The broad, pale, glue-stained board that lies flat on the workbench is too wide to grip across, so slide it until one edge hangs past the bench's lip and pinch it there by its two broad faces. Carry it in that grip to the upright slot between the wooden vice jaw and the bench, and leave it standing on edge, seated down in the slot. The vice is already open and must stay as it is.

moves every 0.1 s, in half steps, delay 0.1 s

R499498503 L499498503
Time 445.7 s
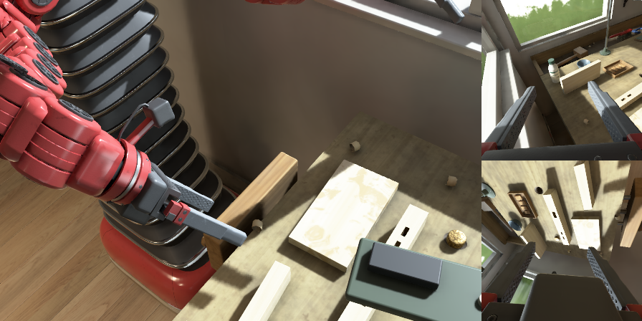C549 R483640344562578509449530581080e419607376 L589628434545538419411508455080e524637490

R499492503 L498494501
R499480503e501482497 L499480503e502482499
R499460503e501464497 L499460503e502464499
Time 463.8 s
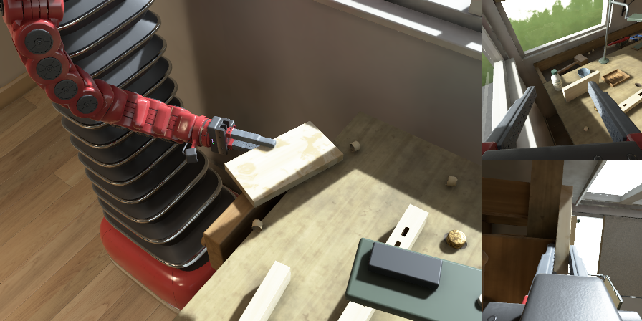C549 R502709435593500463500400501020e402675452 L589609434544538419411508455080e524618490

Re507500481
Re512498474
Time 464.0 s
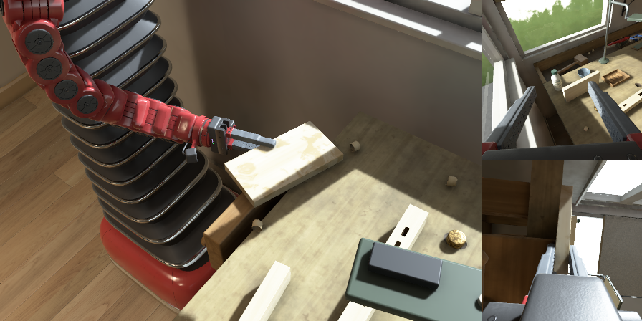C549 R502709435593500463500400500020e402675452 L589609434544538419411508455080e524618490

Re514496473
Re516496472
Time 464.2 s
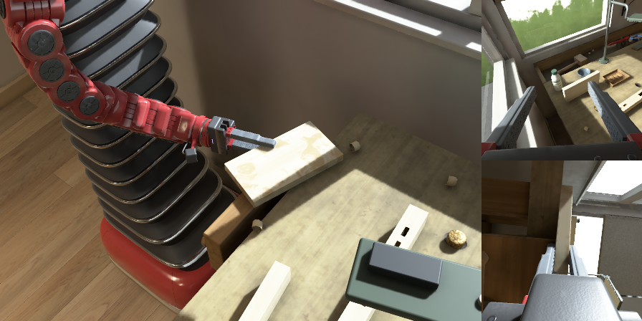C549 R502709435593500462500400500020e403675450 L589609434544538419411508455080e524618490

Re517496473
R498494501
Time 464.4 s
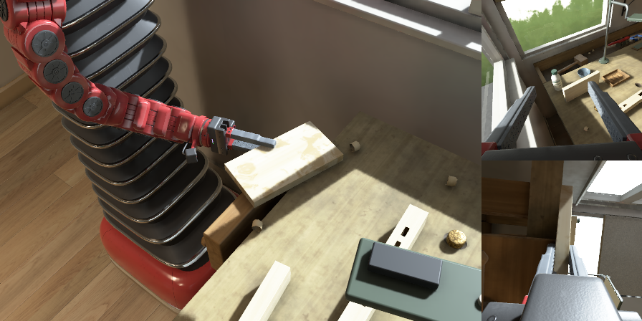C549 R502709435593500462500400500020e404675448 L589609434544538419411508455080e524618490

R500484500501498502500
R499468498504498502500
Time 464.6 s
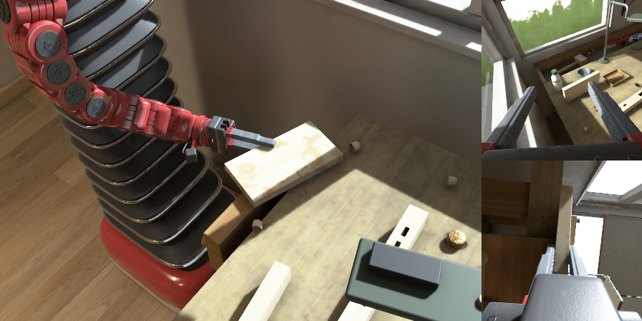C549 R502708435593501463501400500020e405674446 L589609434544538419411508455080e524618490

R496446493505498504500
R493436488511498507500e465462458
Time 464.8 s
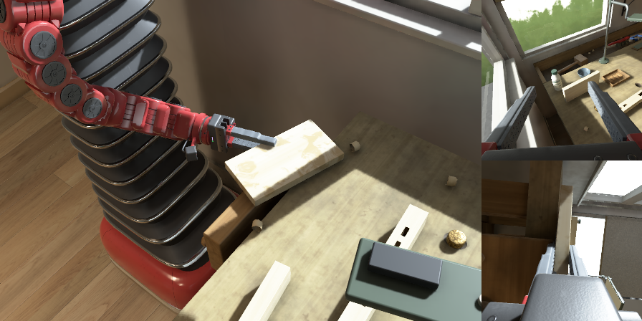C549 R502706435593503463502400499020e404673444 L589609434544538419411508455080e524618490

R492440484518496515500e457456463
R491446477527494521500e451448469
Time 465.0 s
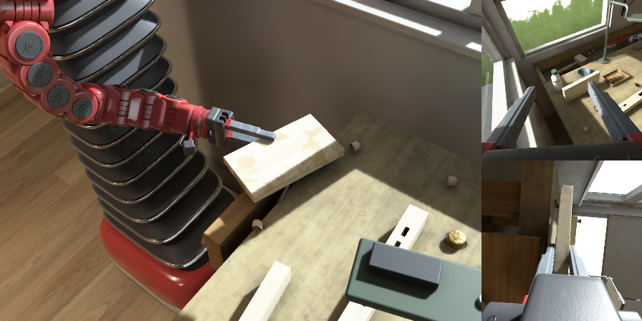C549 R502701434593507464506400495020e401671442 L589609434544538419411508455080e524618490

R491444473531494523500e451440474
R489444474531492523500e462434469
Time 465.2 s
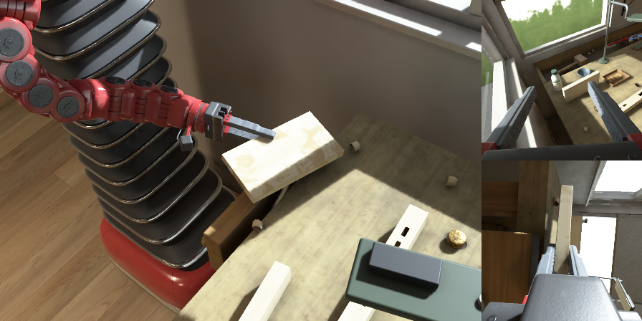C549 R501697432592517466513402487020e397666439 L589609434544538419411508455080e524618490

R490446483526492519500e477430462
R492454486524492516500e493424453
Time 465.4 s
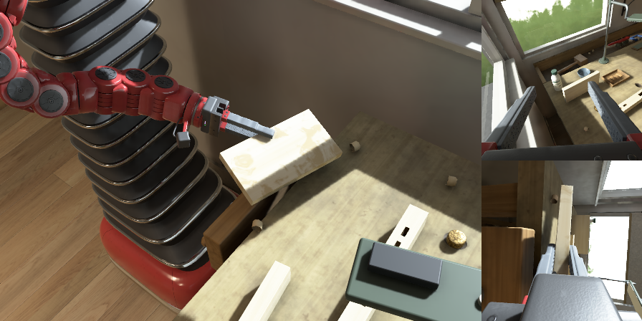C549 R501693429592527470520405478020e393661437 L589609434544538419411508455080e524618490

R493460488521492515500e504418453
R493468485521494515500e509412457
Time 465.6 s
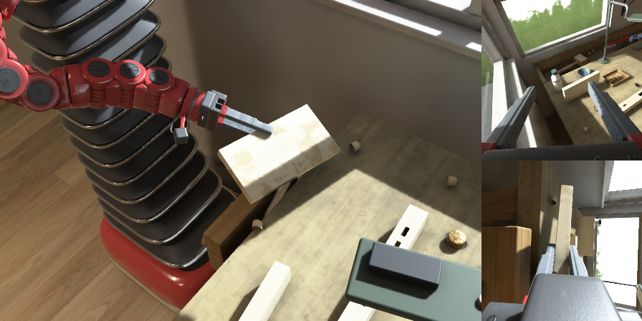C549 R500689428591533474526407472020e392654432 L589609434544538419411508455080e524618490

R488482484520496521500e500426481
R485484479520498521500e488456507
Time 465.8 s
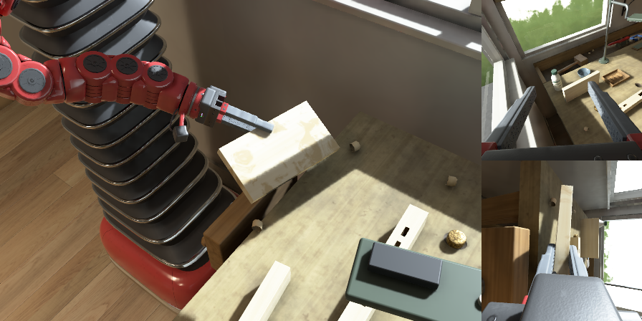C549 R500687427589539478531411467020e393647428 L589609434544538419411508455080e524618490

R486480478520498518500e484480519
R495470480522496513500e488494519
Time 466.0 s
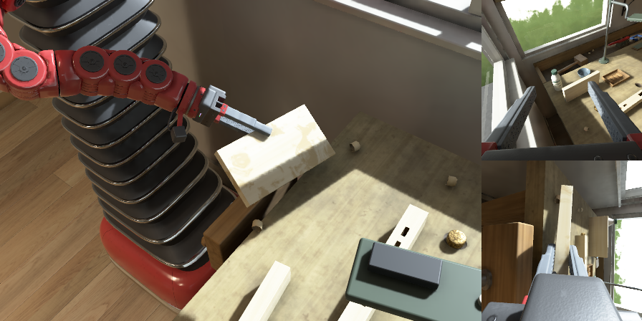C549 R498687425586547481538416462020e393641428 L589609434544538419411508455080e524618490

R496470479519496512500e497500511
R499470482522494513500e505496497
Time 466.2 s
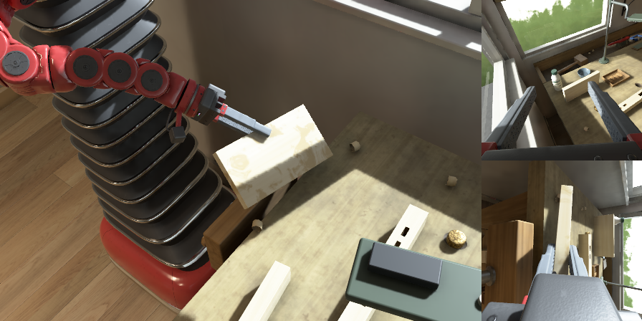C549 R498685423584552484542420457020e392640429 L589609434544538419411508455080e524618490

R495470480526492519500e517482471
R494468475531492523500e528476450
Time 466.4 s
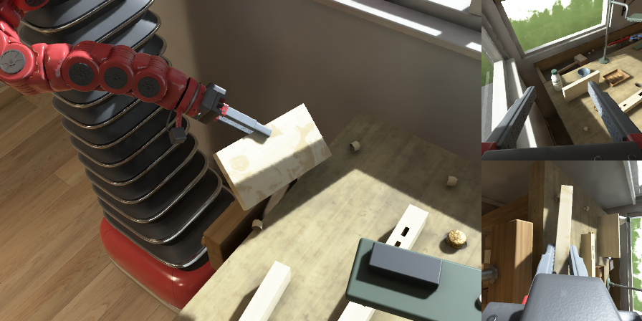C549 R498683421582556488545424453020e392639430 L589609434544538419411508455080e524618490

R493468474533490527500e539486441
R493470474534490526500e550500439
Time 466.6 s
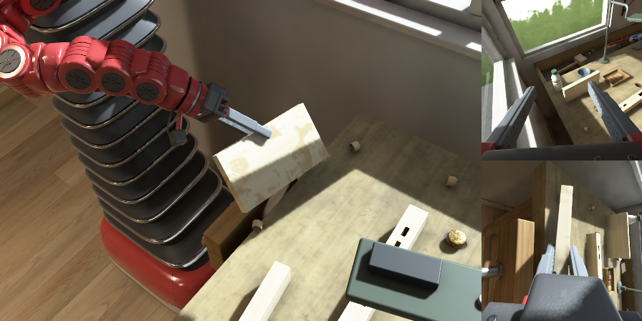C549 R498680418577563496552433447020e394637426 L589609434545538419411508455080e524618490

R494474475535490528500e558500434
R495478477535492528500e563490427
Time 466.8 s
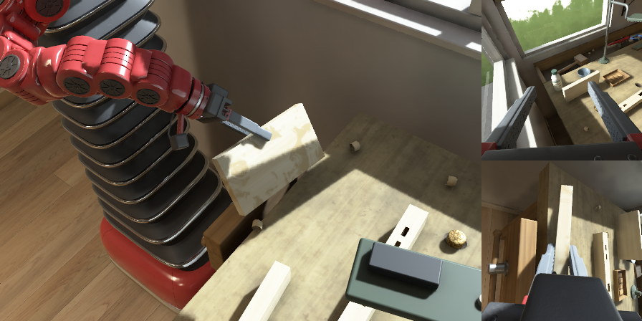C549 R497678416572569505559443443020e397637421 L589609434545538419411508455080e524618490

R496482474535492530500e569486425
R500484472534492529500e575486427
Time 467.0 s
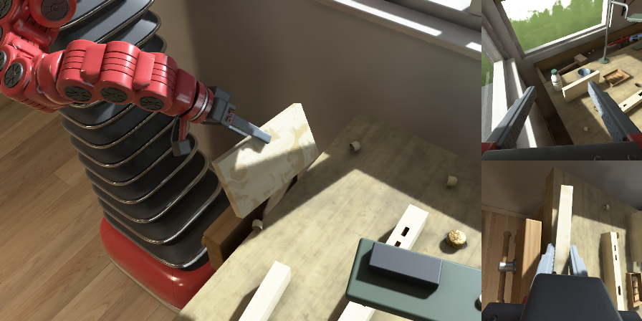C549 R497676413564575516566457438020e405636412 L589609434545538419411508455080e524618490

R501488471534492529500
R500494477535492530500
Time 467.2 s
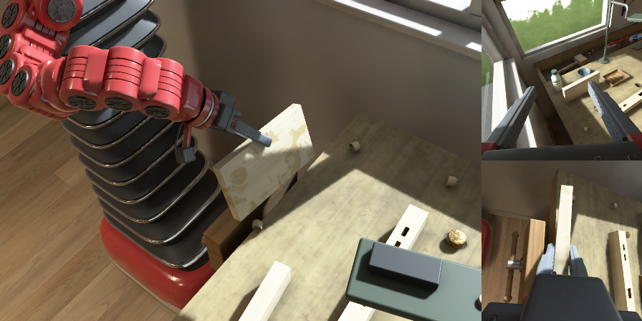C549 R496675411559577523570466437020e408635409 L589609434545538419411508455080e524618490

R499496479535494530500e579478441
R500498484532494530500e573470446
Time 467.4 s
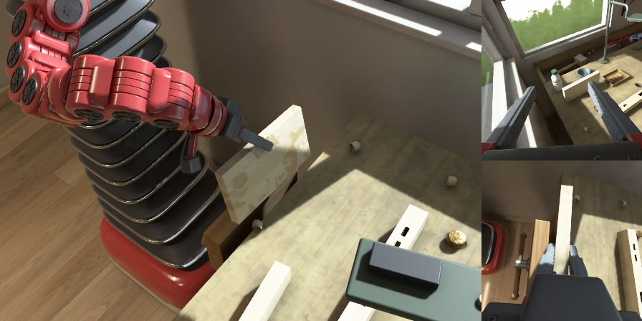C549 R497675408550579535574481436020e417634401 L589609434545538419411508455080e524618490

R499502487527496526500e563466457
R500502488520496518500e550474470
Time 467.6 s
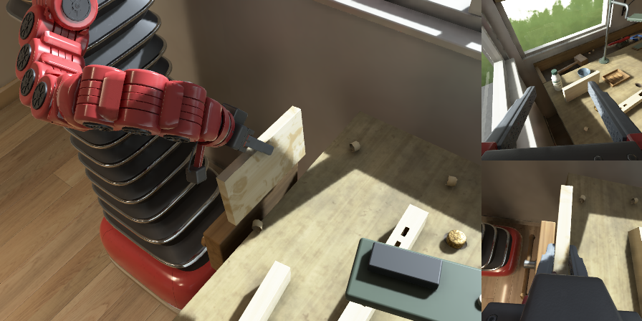C549 R496675407544580541576491436020e420632399 L589609434545538419411508455080e524618490

R501510490e533488485
R499512491e520498495
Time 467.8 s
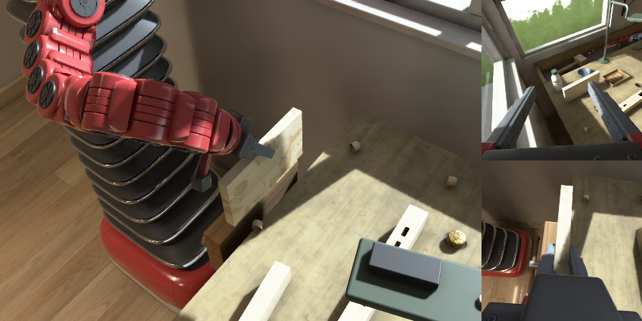C549 R497676405540579547577499437020e426629395 L589609434544538419411508455080e524617490

hold
hold
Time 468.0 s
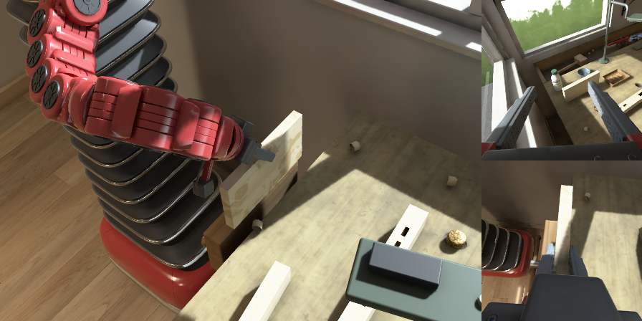C549 R497677405539579547577500437020e426630395 L589609434544538419411508455080e524618490

R498498501
hold
hold
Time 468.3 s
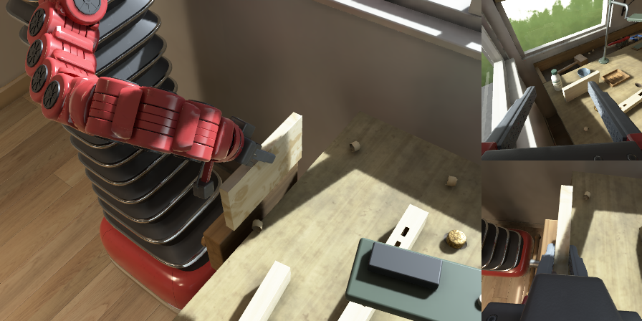C549 R497678404539579547577500437020e427630395 L589609434544538419411508455080e524617490

R498506501
R500514500
R502522499501500502500
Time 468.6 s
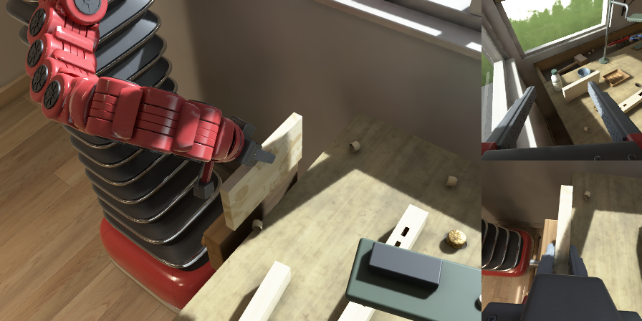C549 R497678404539579547577500437020e427630395 L589609434544538419411508455080e524617490

R504526500
R507526496
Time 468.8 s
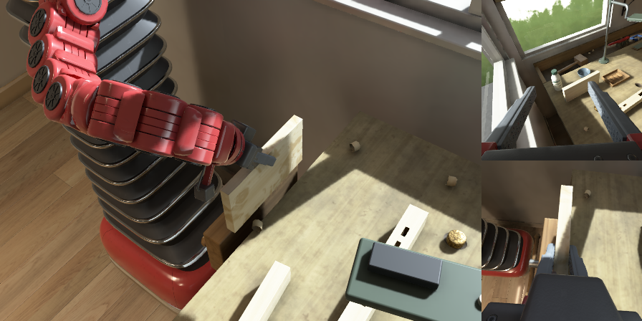C549 R497680404539579547577500437020e427631396 L589609434544538419411508455080e524617490

R507526496
R504526495
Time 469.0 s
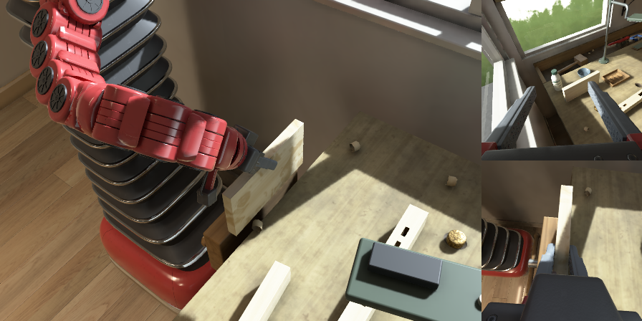C549 R498682404538579548577501437020e428632396 L589609434544538419411508455080e524617490

R499528498
R498532501
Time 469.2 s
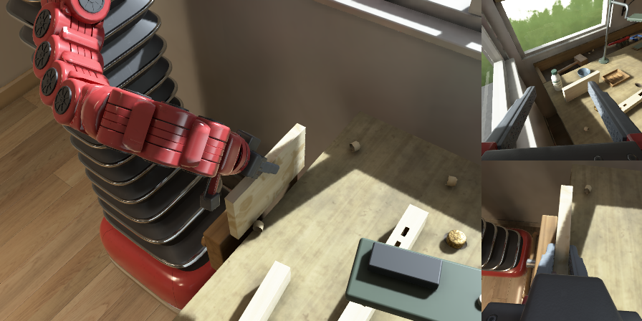C549 R499685404538579548577501437020e430633396 L589609434544538419411508455080e524617490

R497538502
R498550501
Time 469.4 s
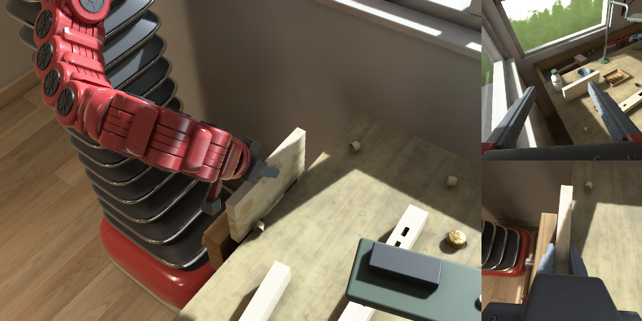C549 R498688403538579548577501437020e430634397 L589609434544538419411508455080e524617490

R498562501
R498568501
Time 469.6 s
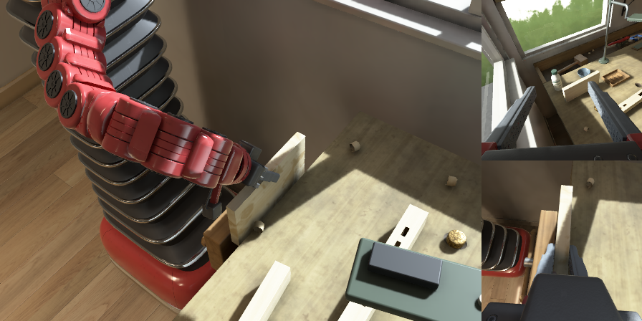C549 R498692403538579548577501437020e430636398 L589609434544538419411508455080e524617490

R497566502
R496556500
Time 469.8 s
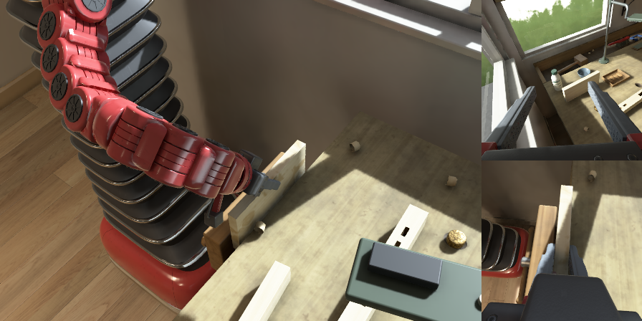C549 R499697403539579548577500437020e431639399 L589609434544538419411508455080e524617490

R497544502
R498534501
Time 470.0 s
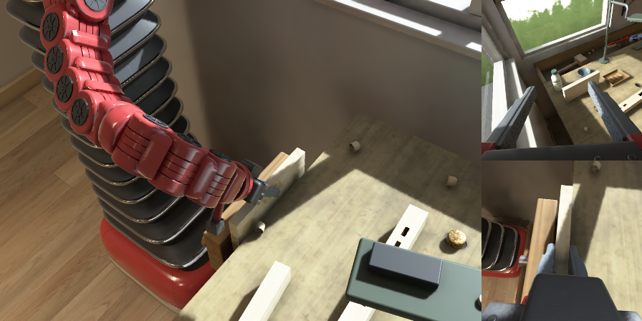C549 R498703403538579548577501437020e432641400 L589609434544538419411508455080e524617490

R497526502
R497516502
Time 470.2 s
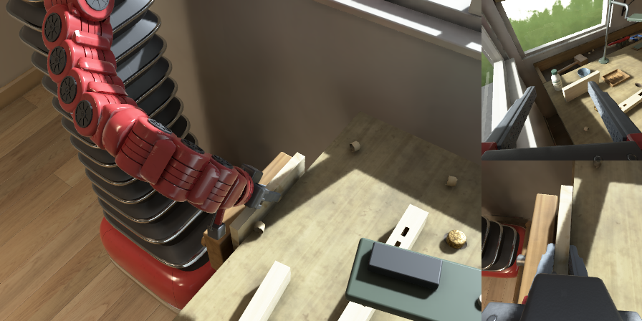C549 R499706404538579548577501437020e433643401 L589609434544538419411508455080e524617490

hold
hold
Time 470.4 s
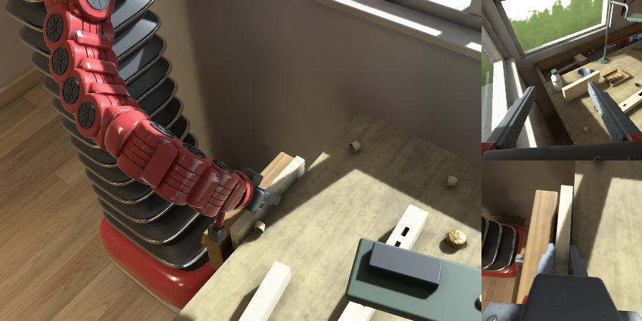C549 R498708404538579548577501437020e434643401 L589609434544538419411508455080e524617490

hold
hold
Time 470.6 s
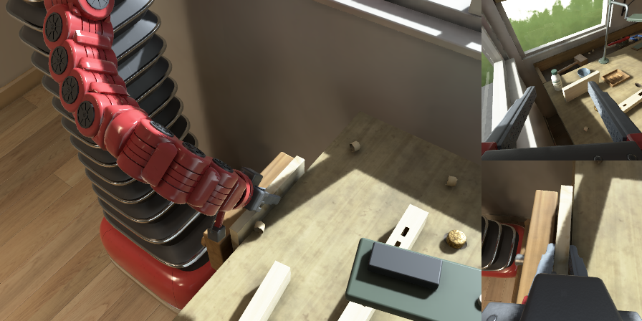C549 R498708404539579547577500437020e434644401 L589609434544538419411508455080e524617490

R498502501500500500520
hold
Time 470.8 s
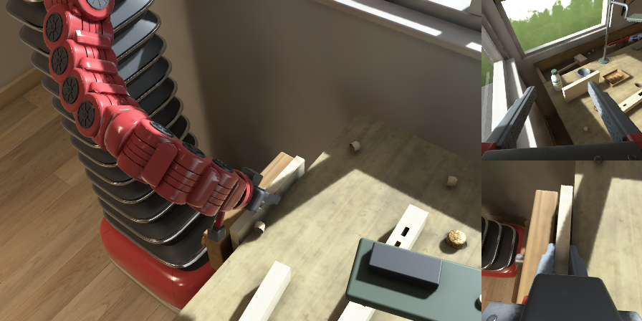C549 R498708404539579547577500437020e434643401 L589609434544538419411508455080e524617490

hold
hold
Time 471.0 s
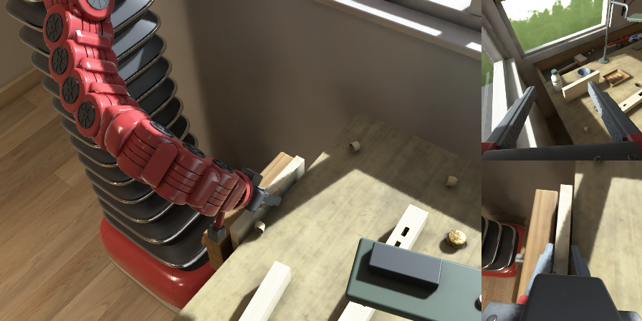C549 R498709404539579547577500436039e434644402 L589609434544538419411508455080e524617490

hold
hold
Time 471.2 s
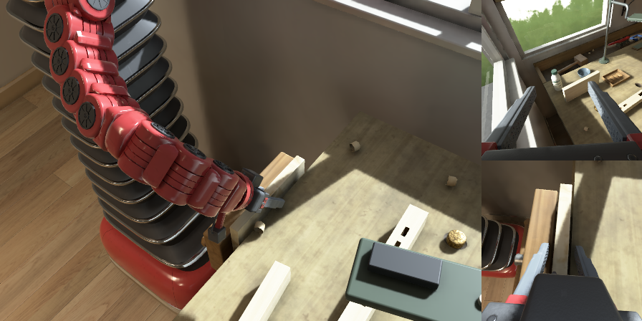C549 R498709404539579547577500437040e434644402 L589609434544538419411508455080e524617490

R498492501500500500505
R498484501
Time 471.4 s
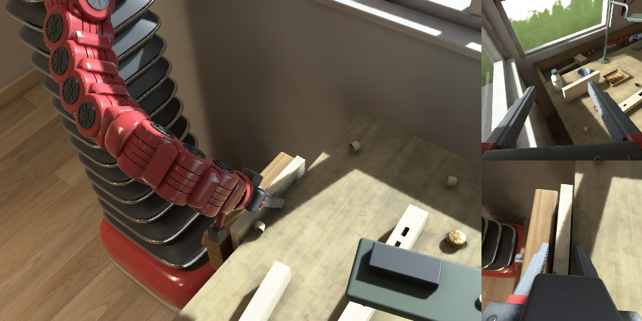C549 R498709404539579547577500437040e434644402 L589609434544538419411508455080e524617490

R498464501500500500512
R495440503
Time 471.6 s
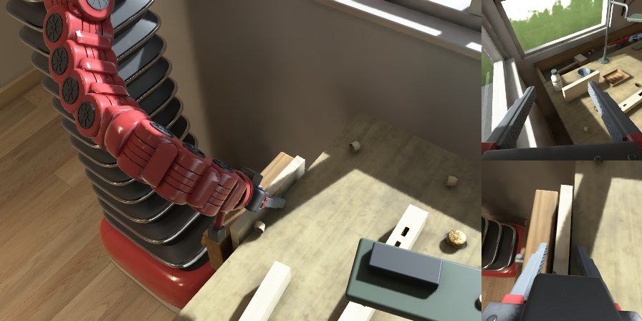C549 R498708404539579547577500437045e434643401 L589609434544538419411508455080e524617490

R486416508500500500513e469464484
R475396517e452456482
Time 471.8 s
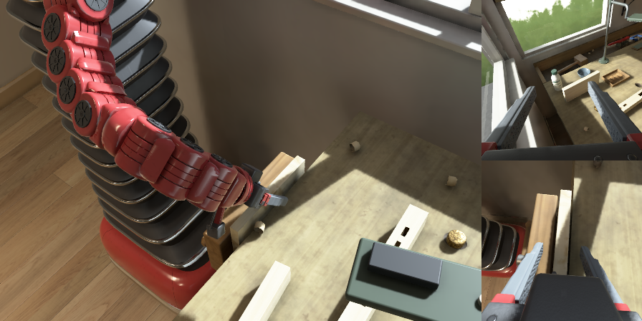C549 R498704404539579547577500436057e432642401 L589609434544538419411508455080e524617490

R466394525500500500508e446454484
R460400531e448458487
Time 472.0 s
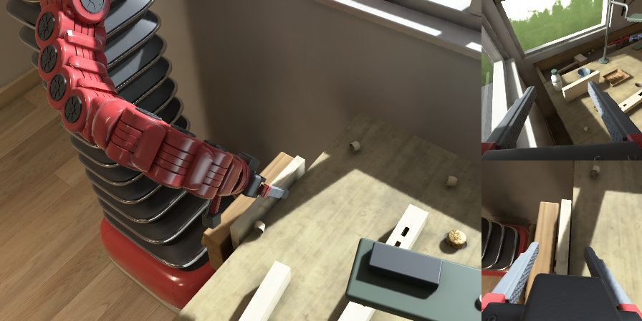C549 R497697404539580547577500436070e429639400 L589609434544538419411508455080e524618490

R463418527503500501503
R471440522
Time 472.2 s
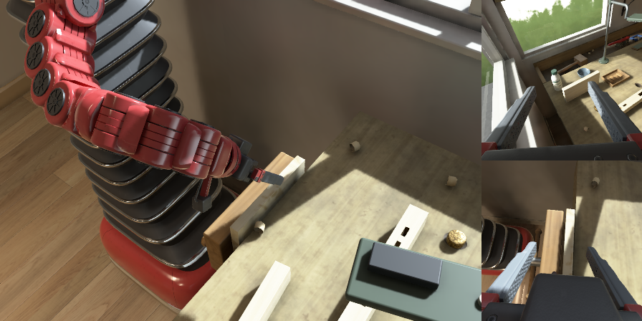C549 R494688407539580546577499436077e423635399 L589609434544538419411508455080e524618490

R482462513
hold
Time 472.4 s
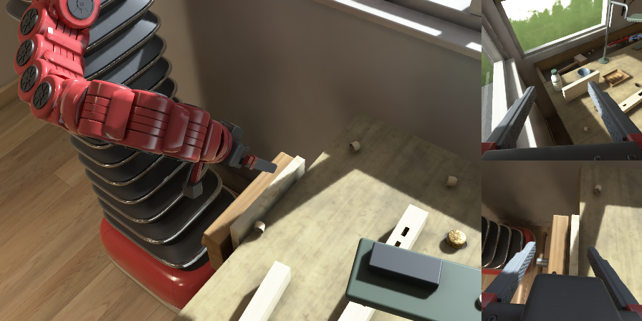C549 R491682409539580546577500436080e419632398 L589609434544538419411508455080e524618490

R498490504502498499500
hold
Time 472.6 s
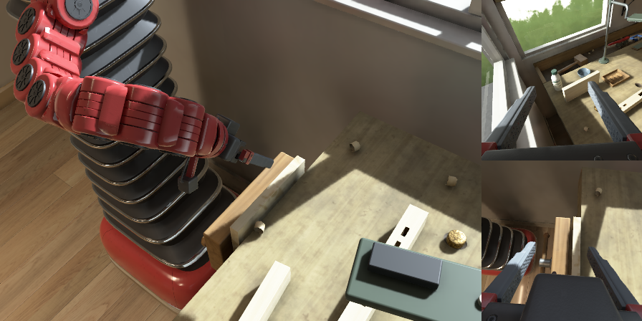C549 R490680409539580547577500436080e419632398 L589609434544538419411508455080e524618490

hold
hold
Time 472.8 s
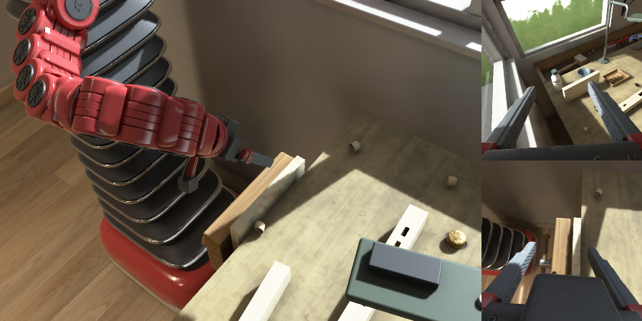C549 R490680409539579547577501436080e419632398 L589609434544538419411508455080e524618490

hold
hold
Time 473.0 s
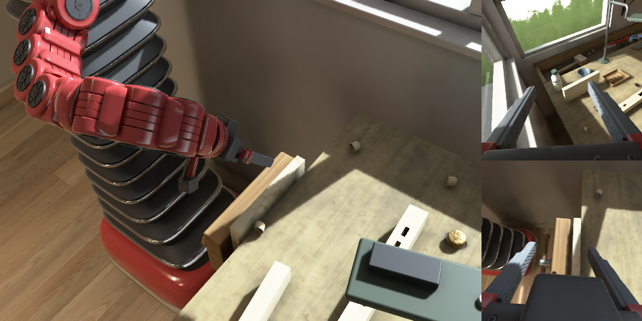C549 R490680409539579547577501436080e419632398 L589609434544538419411508455080e524618490

hold
hold
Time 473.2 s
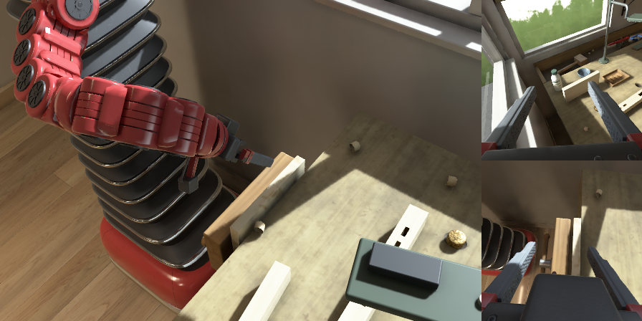C549 R490680409539579547577501436080e419632398 L589609434544538419411508455080e524618490

hold
hold
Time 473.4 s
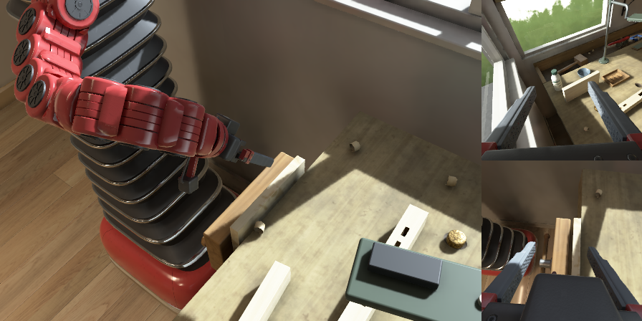C549 R490680409539579547577501436080e419632398 L589609434544538419411508455080e524618490

hold
hold
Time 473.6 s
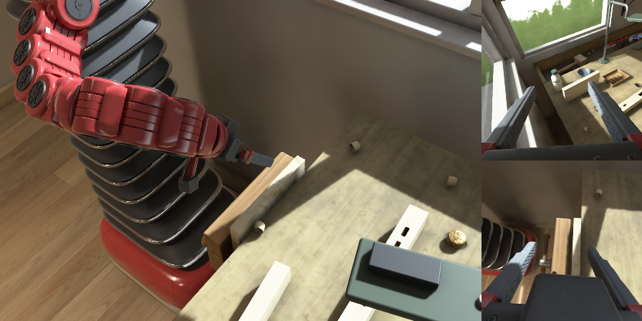C549 R490680409539579547577501436080e419632398 L589609434544538419411508455080e524618490

done
